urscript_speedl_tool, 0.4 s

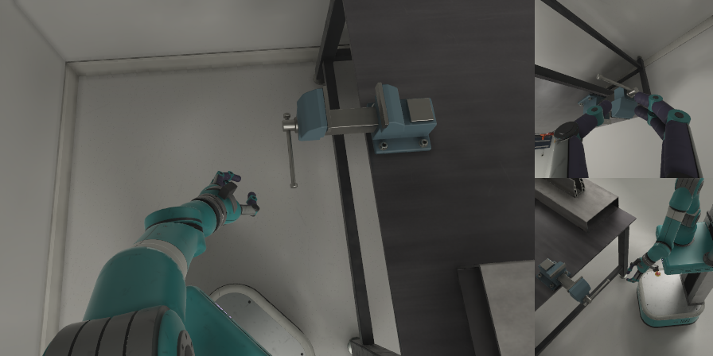R -44 687 189, 34 80 50, -79 -6 62, 26, tips 0 -22 121, 10 19 122, -10 19 122. Camera 1582, 1 96 29, 100 -1 0

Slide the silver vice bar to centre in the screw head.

speedl(in_tool([0.052, 0.022, 0.116, 0.83, -0.63, -1.54]), a=5)
rq_move(176)
set_thumb([0.000, 0.000, 0.000])
set_index([0.000, 0.000, 0.000])
set_middle([0.000, 0.000, 0.000])
